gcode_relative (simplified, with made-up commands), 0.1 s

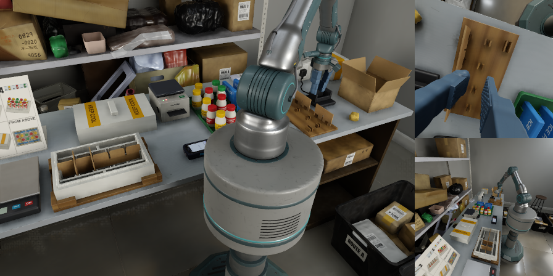R 430 -432 164, 0 1 -100, -17 99 1, 23. Base. Camera -651 340 790, 79 -21 -58, -25 -97 1

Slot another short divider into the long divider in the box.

G91 G1 X2.0 Y-17.3 Z-12.0
